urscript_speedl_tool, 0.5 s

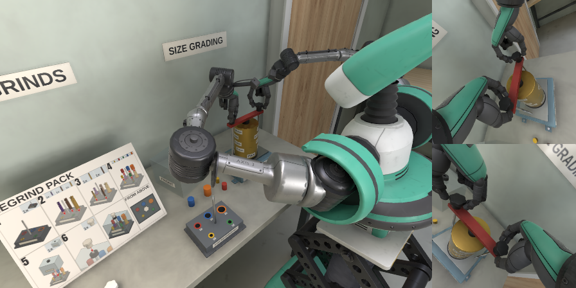R 160 432 913, 1 100 0, -81 0 59, 36, tips 15 20 125, 24 70 126, 6 73 125, -10 40 65, -22 39 59. L 40 428 809, -1 100 0, -22 0 -98, 32, tips 15 -24 124, 24 -71 126, 6 -72 125, -10 -40 65, -21 -39 58. Base. Camera 712, -3 56 83, 100 5 0

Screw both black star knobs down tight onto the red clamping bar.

speedl(in_tool([-0.001, 0.000, -0.001, 0.00, 0.00, -0.55]), a=5) # right
rq_move(222) # right
set_thumb([0.002, 0.041, -0.012]) # right
set_index([-0.002, -0.019, -0.006]) # right
set_middle([-0.002, -0.022, -0.006]) # right
set_ring([0.000, 0.000, -0.006]) # right
set_little([0.002, -0.001, -0.006]) # right
speedl(in_tool([0.000, -0.001, 0.001, -0.01, -0.01, -0.53]), a=5) # left
rq_move(220) # left
set_thumb([0.004, -0.037, -0.012]) # left
set_index([-0.001, 0.019, -0.006]) # left
set_middle([0.000, 0.017, -0.005]) # left
set_ring([0.000, 0.000, -0.007]) # left
set_little([-0.001, 0.000, -0.004]) # left
set_base([0.000, 0.000, 0.000])
